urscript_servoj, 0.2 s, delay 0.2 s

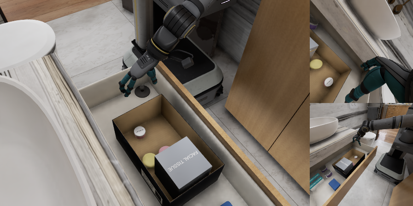R joints -4 71 -74 83 45 44 30, 411 -412 238, -10 -2 -99, -6 -100 2, 80, tips 12 -7 104, 18 85 106, 3 86 105. Torso joints 311. Camera 861 -641 827, -51 32 -80, 53 85 0
servoj([-0.0641, 1.2432, -1.2920, 1.4482, 0.7876, 0.7736, 0.5154])
rq_move(3)
set_thumb([0.012, -0.007, 0.104])
set_index([0.018, 0.085, 0.106])
set_middle([0.003, 0.086, 0.105])
set_torso([0.311])

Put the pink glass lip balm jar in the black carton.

servoj([-0.0870, 1.1867, -1.3258, 1.4800, 0.7573, 0.8013, 0.4889])
rq_move(4)
set_thumb([0.012, -0.006, 0.105])
set_middle([0.003, 0.085, 0.105])
